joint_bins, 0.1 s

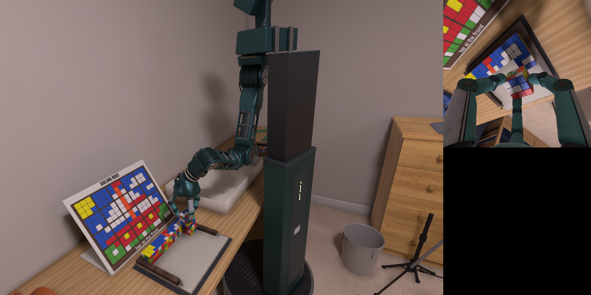R joints -105 15 101 -38 -87 -123, 36 445 903, 2 16 -99, -73 -67 -12, 45, tips 0 -31 151, 26 15 152, -26 15 152. Torso joints 723. Base. Camera -584 768 1443, 71 -60 -38, -66 -75 -7

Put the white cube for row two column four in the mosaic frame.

127 129 122 129 134 129 52 128 128 128 128 128 128 128 128 129 128 128 128 128
